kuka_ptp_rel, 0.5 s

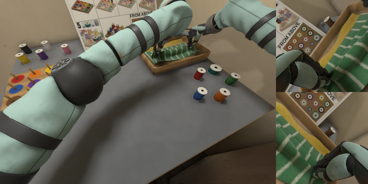R joints 106 60 -64 59 104 -68 23, 796 -255 37, 7 2 -100, 94 33 7, 0, tips 12 32 105, 18 41 105, 3 42 106. L joints 119 8 -56 38 70 -99 93, 743 -91 40, 7 1 -100, -98 -17 -7, 0, tips 12 -34 105, 19 -41 105, 3 -40 106. Torso joints 53. Base. Head 0 28. Camera 306 -2 314, 60 0 -80, 0 -100 0

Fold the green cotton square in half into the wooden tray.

R: PTP_REL {A1 2.96, A2 1.94, A3 -0.88, A4 0.92, A5 2.93, A6 -1.37, A7 -0.07}
L: PTP_REL {A1 2.24, A2 0.83, A3 1.67, A4 1.92, A5 1.34, A6 -3.89, A7 1.22}
